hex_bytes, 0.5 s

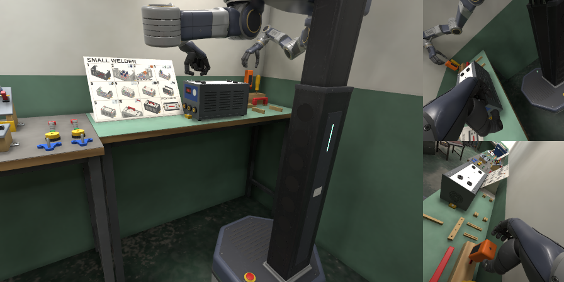R 259 30 1571, 0 100 0, -92 0 -39, 58, tips 15 10 125, 21 83 125, 4 84 125, -13 84 122, -27 86 109. L -56 73 974, 0 100 0, -83 0 -55, 16, tips 17 -25 106, 17 -69 107, 7 -43 74, -10 -41 66, -21 -39 60. Base. Camera 1104, 2 34 94, 100 -5 0

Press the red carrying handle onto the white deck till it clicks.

80B7FF84880080080063C800800800800800800800800800800800800800800800800800800800800800D51800800800800800800800800800800800800800800800800800800
